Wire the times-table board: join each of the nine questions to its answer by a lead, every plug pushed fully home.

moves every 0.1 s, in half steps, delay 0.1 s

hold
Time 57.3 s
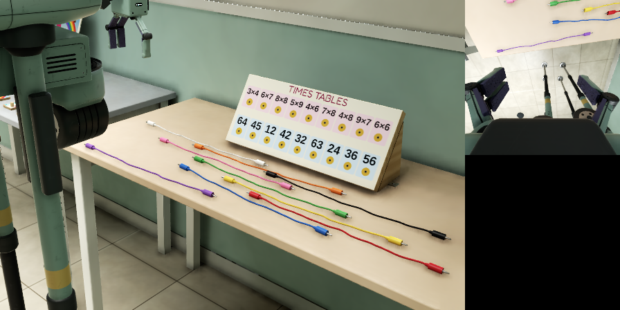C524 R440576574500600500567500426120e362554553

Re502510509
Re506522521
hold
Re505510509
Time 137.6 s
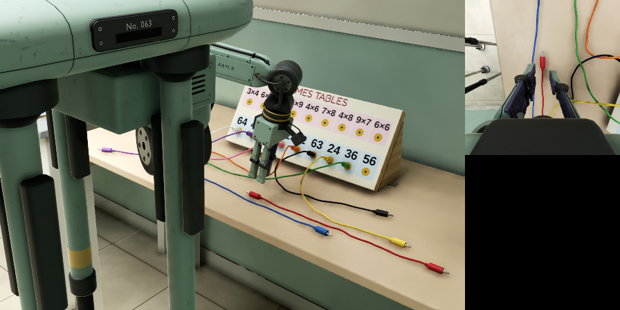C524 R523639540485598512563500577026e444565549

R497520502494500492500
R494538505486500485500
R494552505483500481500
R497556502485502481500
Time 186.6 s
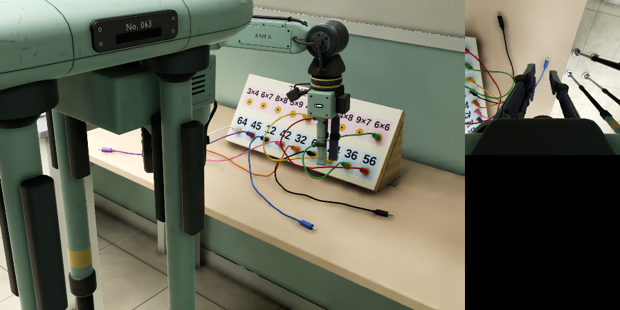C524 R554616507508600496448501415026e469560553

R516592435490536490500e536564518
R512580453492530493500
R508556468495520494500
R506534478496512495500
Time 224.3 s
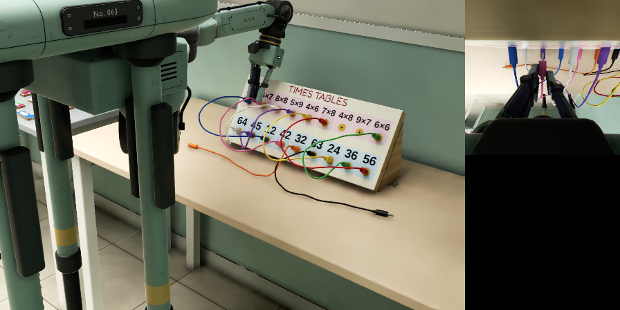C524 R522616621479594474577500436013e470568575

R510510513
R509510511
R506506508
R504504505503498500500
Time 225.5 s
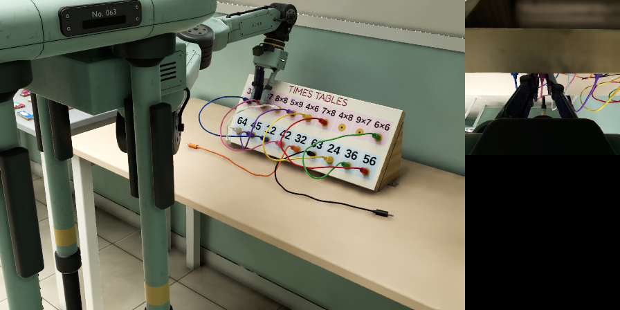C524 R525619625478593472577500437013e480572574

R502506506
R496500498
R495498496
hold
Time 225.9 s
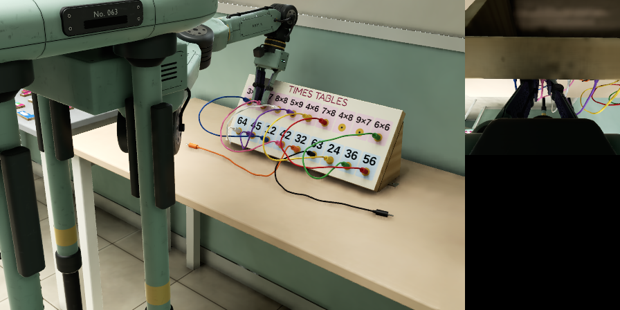C524 R526620625479594475577500437013e478571575

hold
R497498500
R500500503500500500500
hold
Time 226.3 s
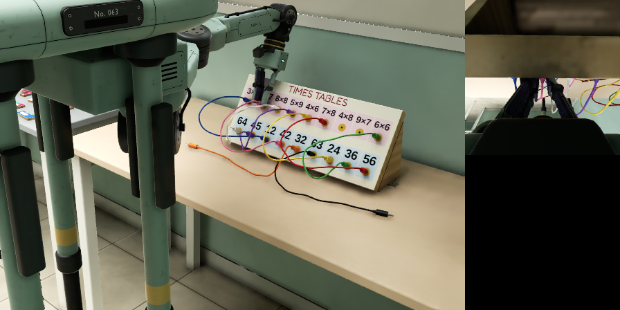C524 R526620625479595475577500437013e477571575

hold
R498500501501500502511
hold
hold
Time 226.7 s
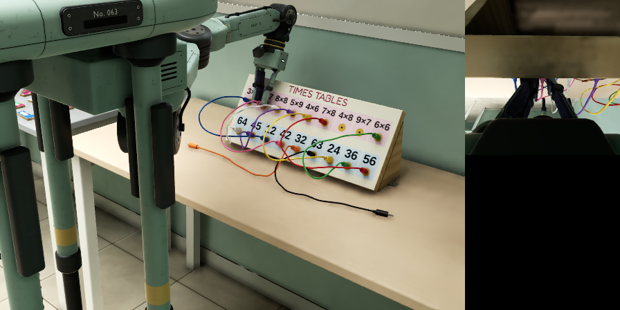C524 R526620625479595475577500436014e478571575

hold
hold
R499500498
R498498497
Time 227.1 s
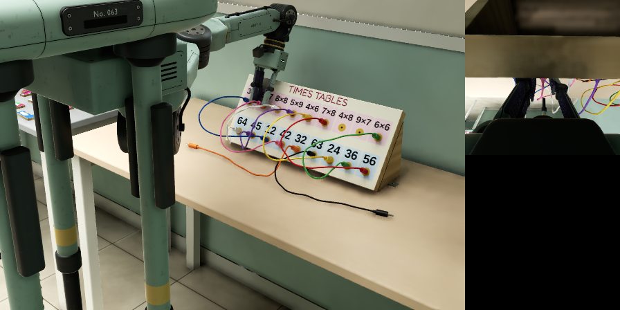C524 R526620625479595475577501437024e478571575

R496498495
R495498494
R496500498497500500500
hold
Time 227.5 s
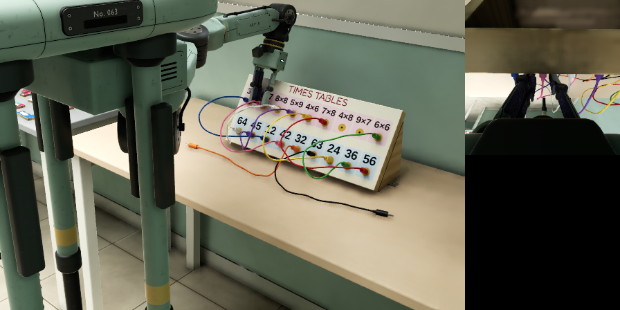C524 R525619624479595475577501436024e476571575

hold
hold
R499500498501500502476
hold
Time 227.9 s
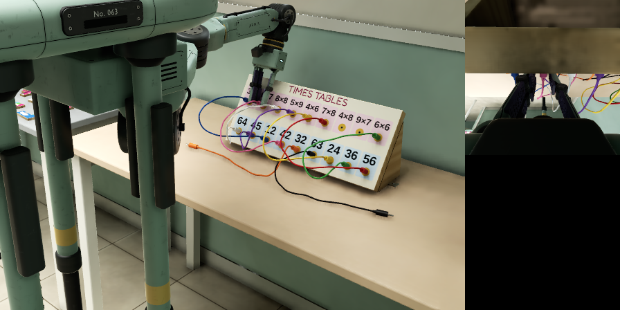C524 R525619625479594474577500436024e476571575

hold
hold
hold
hold
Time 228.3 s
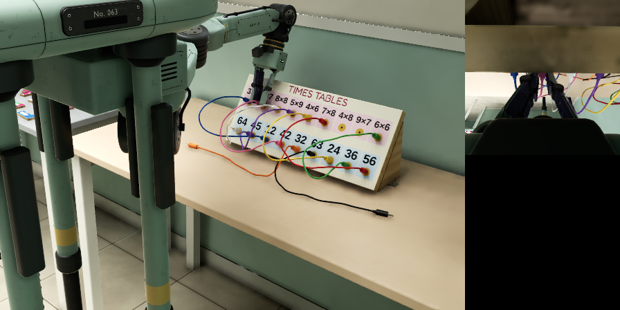C524 R525619624478594475577500436013e476571575

hold
hold
R500500503
R502502506
R506506511
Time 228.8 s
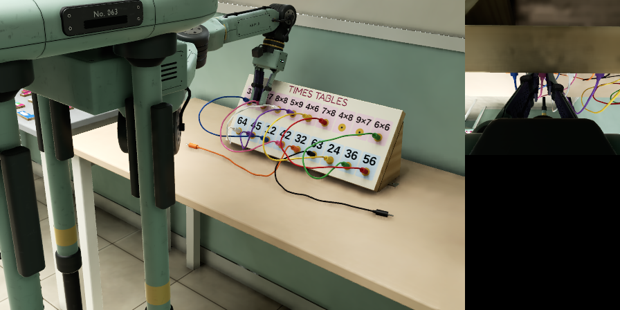C524 R525619624478594474577500436013e476571575

R509510515502500499500
R509510515
R507508512
R502504506
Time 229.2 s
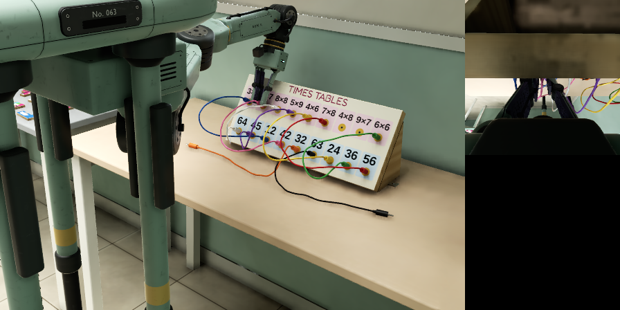C524 R525620625478594473577500436013e480572574

R497500500
R497500500
hold
hold
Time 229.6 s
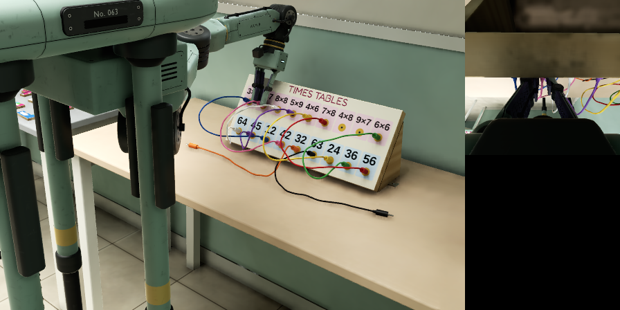C524 R525620625479594474577500436013e477571575

R498498501500500500513
hold
hold
hold
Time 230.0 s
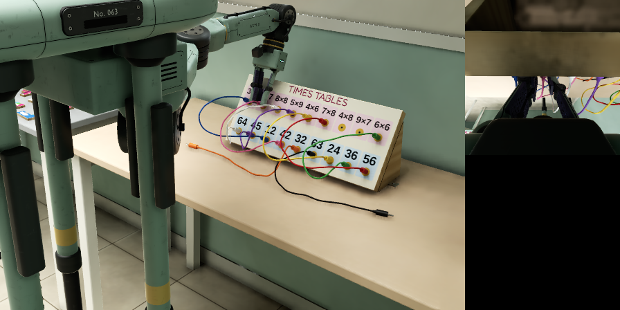C524 R525620625479594474577500436023e477571575

hold
hold
R500486500500498500500
R500462503502492499500e504476492
R485446504506480495500
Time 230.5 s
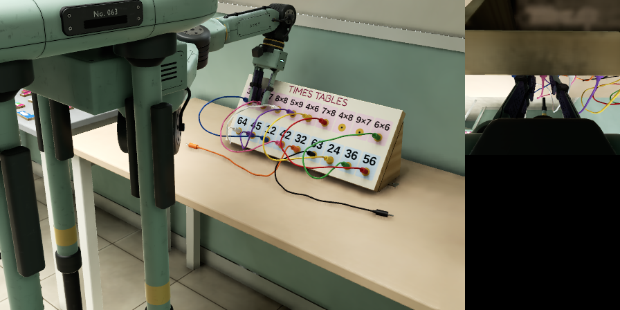C524 R525619625479594474577500437026e477571575

R458444505511462494500
R432458504514448492500
R418478502515444493500
R412492500515444493500e369474480
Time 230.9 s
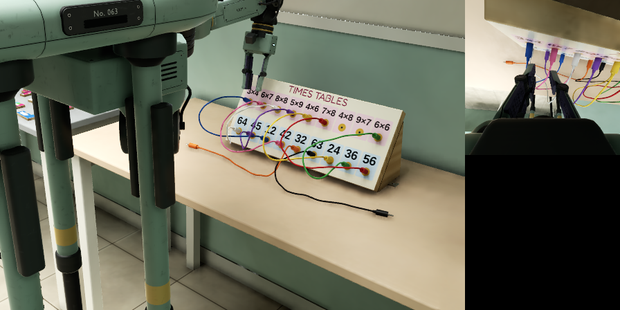C524 R518608626489597477591501457026e464564574

R409498500516444495500e376474470
R412500500516446498500e391478463
R409504500516444501500e400480458
R410512501516444501500
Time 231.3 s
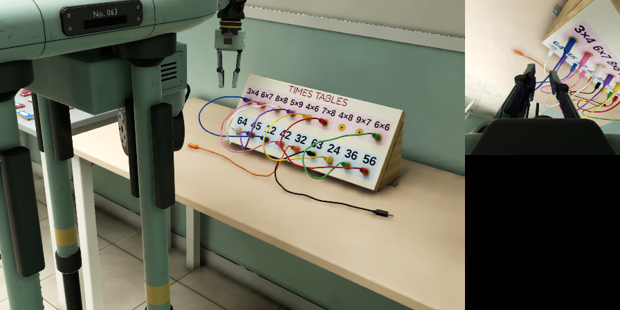C524 R499607626499599488600501497026e438559568

R414524500517446502500e414510463
R424540500516446505500
R436558502515446506500
R448572502513446507500e456534486
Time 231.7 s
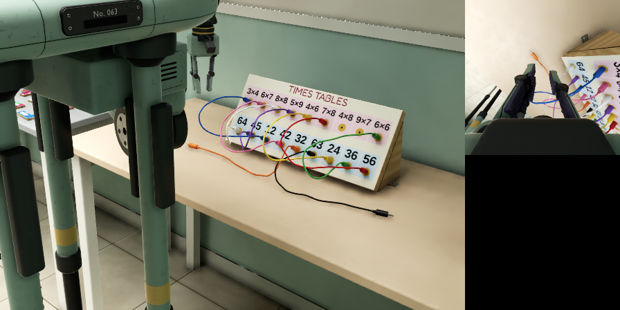C524 R483611626500600499595500532026e420559560

R463580501513446510500e469542496
R474580500511448511500e486528501
R479574499510452510500e497512502
R484558499509462508500
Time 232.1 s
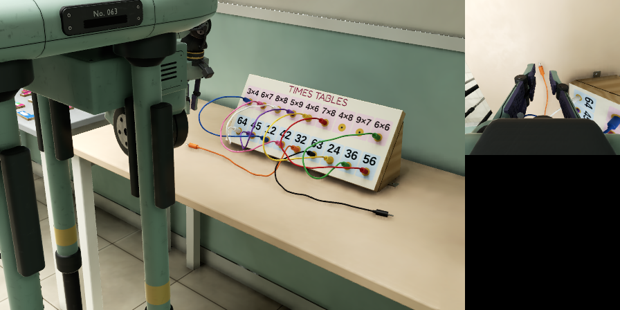C524 R472629626491599508571500570026e413565558

R487542500506472508500
R493526500504484505500
R497510500501494502500
hold
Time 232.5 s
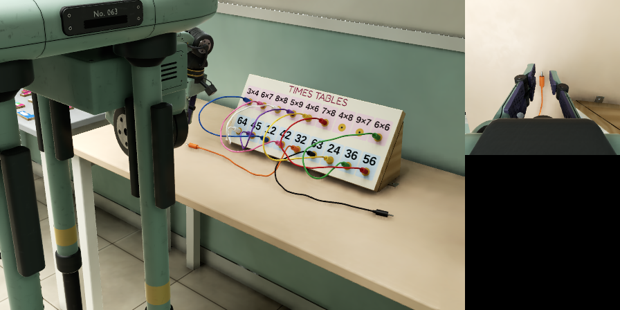C524 R469639626484598510554500584026e413567559

R500500500
hold
R500508500
R500522500
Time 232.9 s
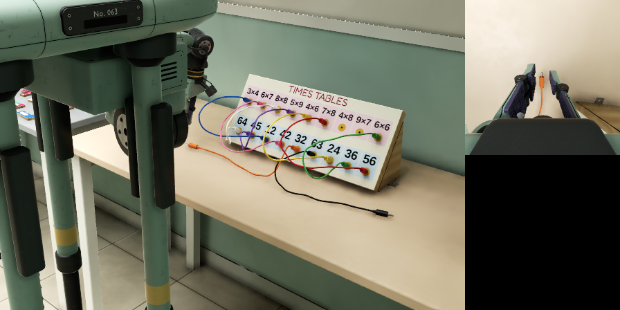C524 R469639626484598510554500584026e413567559

R499540498
R500554497
R508554494e505520509
R523546485
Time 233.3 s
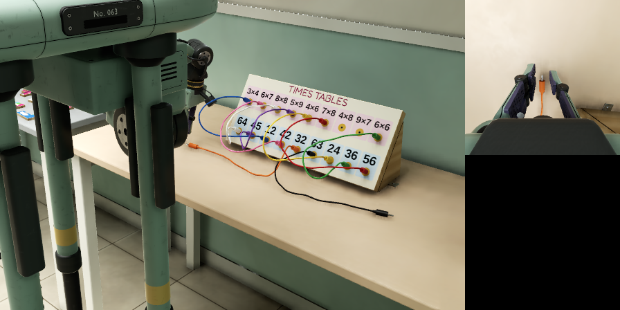C524 R469648626484598510554500584026e413571560

R536528478
R540514474
R536504478
R528502481
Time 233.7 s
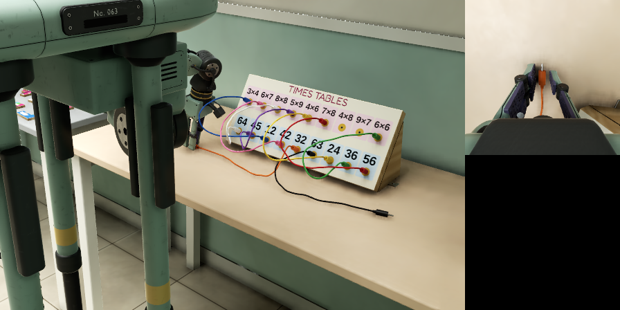C524 R477653621484598510554500584026e415574562

R516504488
R506506495
R500506500
hold
hold
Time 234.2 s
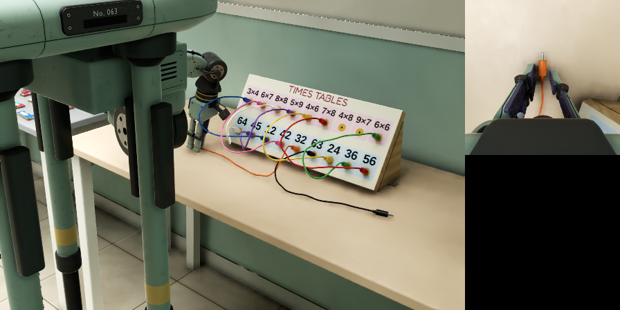C524 R479654619484598510554500584026e416574563

R500506500500500500474
hold
hold
hold
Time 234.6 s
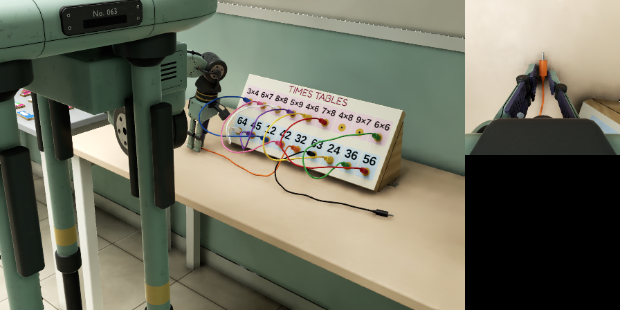C524 R479654619484598510554501584018e417574563

hold
hold
hold
hold
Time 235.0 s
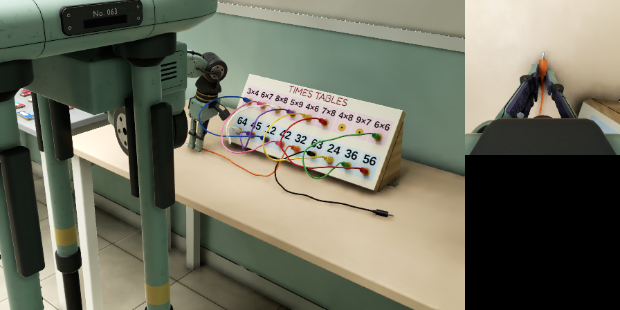C524 R480654619484598510554500584013e417574563

R499488498500502500500
R494458492499506498500e489472486
R479442466496516495500e463464465
R459450428494528492500e430468438
R449470398493534490500e412480419
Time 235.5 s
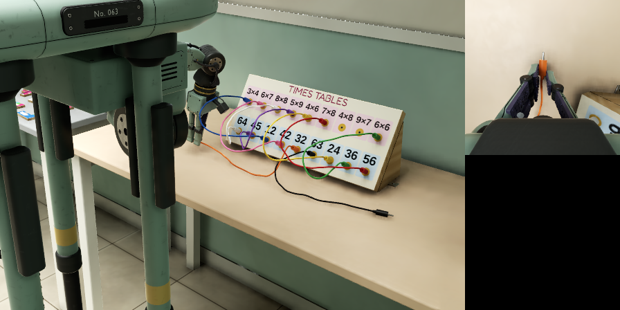C524 R478647616486598510559500581013e413570559

R452478385491536492500e414488412
R470480376490540493500e429494418
R491474370490542487500e436498420
R524466383488538491500e471492456
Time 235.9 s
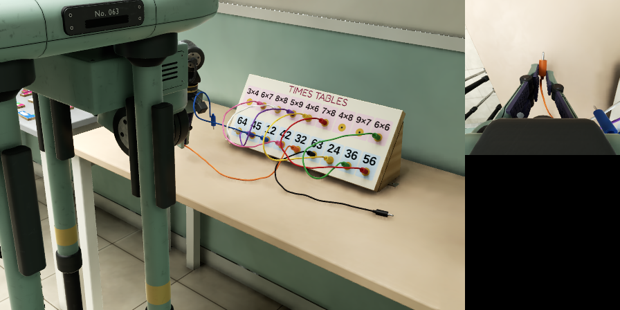C524 R469641592493599508578500563013e396566542

R556450402487540493500e498488491
R571436422486538495500e523482523
R584426435486540495500e543478543
R590424443486540495500e553476553
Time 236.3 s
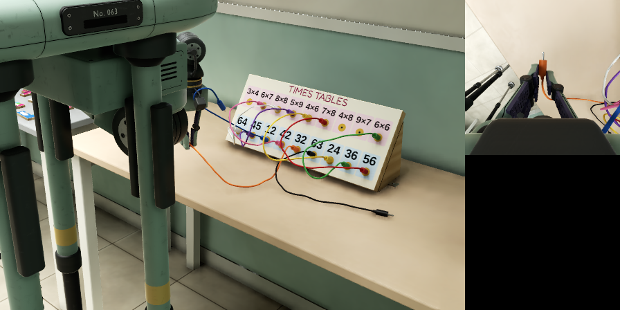C524 R478631571499600501592500539013e394563538

R595422447486538495500e566480563
R600428456486538495500e581508582
R610440469486540498500e602512590
R620460486486540498500
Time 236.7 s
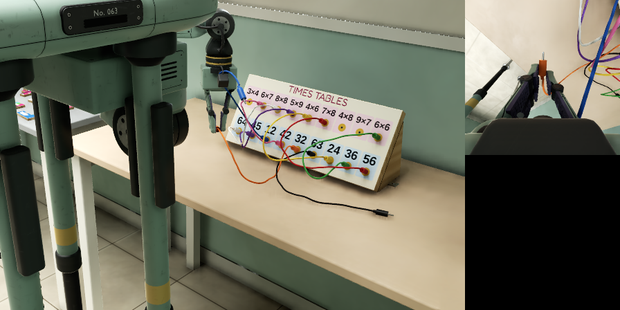C524 R498615560500600492599500512013e408560552

R625478505487538500500
R627490518487538500500
R627498524490538500500
R626502526491538502500e644504533
